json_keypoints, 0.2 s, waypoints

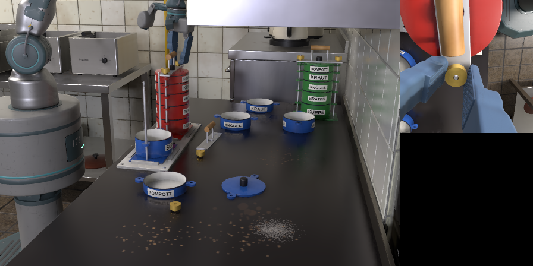R 483 131 239, -7 3 -100, -90 42 7, 24. Base. Camera 770 -1426 505, -12 94 -32, 99 13 0
{"arm": {"points": [491.5, 127.5, 358.6, 503.3, 121.4, 237.3, 463.2, 140.2, 240.6]}, "base": [0.0, 0.0, 0.000]}

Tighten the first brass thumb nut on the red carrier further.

{"arm": {"points": [492.6, 129.2, 358.4, 504.7, 114.8, 236.8, 468.9, 155.9, 240.6]}, "base": [0.0, 0.2, 0.000]}
